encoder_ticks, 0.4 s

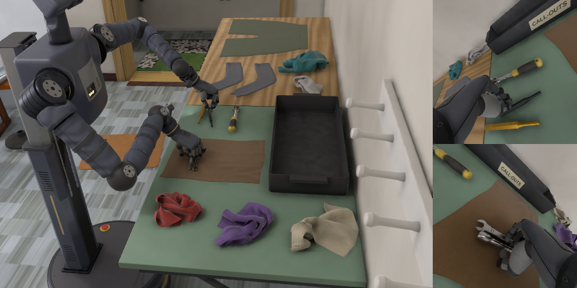R joints 39 9 -78 104 4 -95 79, 430 61 3, 0 1 -100, 100 0 0, 9, tips 17 30 106, 18 64 108, 7 44 74, -10 40 65, -21 39 60. L joints 35 78 -62 123 29 -60 78, 451 364 48, 0 0 -100, -96 -29 0, 0, tips 15 -41 125, 23 -50 126, 7 -51 125, -10 -41 63, -22 -39 57. Torso joints 703. Base. Camera 801 -1345 1019, -16 82 -55, 99 15 -6
2496,2156,1158,3236,2097,964,2945,9,17,30,106,18,64,108,7,44,74,-10,40,65,-21,39,60,2442,2938,1341,3444,2374,1363,2934,0,15,-41,125,23,-50,126,7,-51,125,-10,-41,63,-22,-39,57,703,0,0,2048

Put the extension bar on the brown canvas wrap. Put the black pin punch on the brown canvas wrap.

2508,2152,1175,3265,2111,928,2933,9,17,30,107,17,64,108,7,44,73,-10,40,66,-21,39,60,2442,2939,1341,3444,2374,1363,2934,0,15,-45,124,23,-48,125,6,-49,124,-10,-41,63,-21,-39,57,703,0,0,2048
